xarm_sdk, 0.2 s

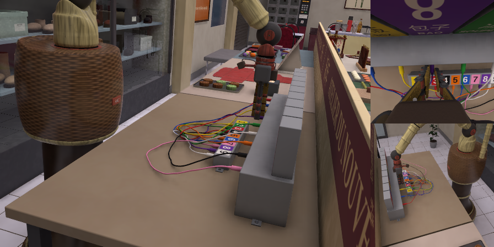R 721 97 110, 0 0 -100, 0 -100 0, 13. Base. Camera 839 -1136 486, -28 90 -34, 94 32 7
arm.set_servo_cartesian([721.3, 97.0, 110.1, -179.9, -0.1, 0.2])
arm.set_gripper_position(81)
base.move(0.0, 0.0, 0.0)

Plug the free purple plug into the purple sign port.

arm.set_servo_cartesian([719.2, 96.9, 111.6, -179.9, -0.2, 0.2])
arm.set_gripper_position(169)
